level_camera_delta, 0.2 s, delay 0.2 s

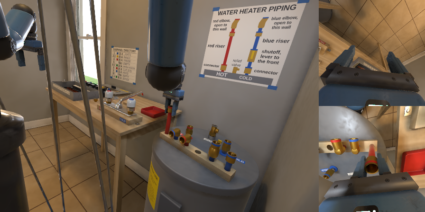R 89 234 708, 0 100 1, -79 -1 62, 32. L -621 98 742, -5 99 11, -100 -6 6, 94. Camera 387, 4 28 96, 99 -13 0

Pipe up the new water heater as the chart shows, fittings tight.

R518442506500500500488 L500500500500500500500
